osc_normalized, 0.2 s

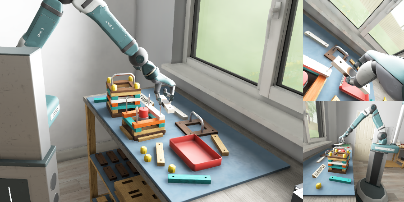R 209 -531 197, -1 -5 -100, 27 -96 5, 12, tips 15 27 124, 15 65 125, 7 44 63. Base. Camera -1038 -483 714, 92 1 -38, 2 -100 3

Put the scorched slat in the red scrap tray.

[-0.174, -0.240, -0.029, 0.001, 0.000, -0.086, 1.00, 0.000, 0.000, 0.000, 0.000, 0.000, 0.000, 0.000, 0.000, 0.000, 0.000, 0.000, 0.000]
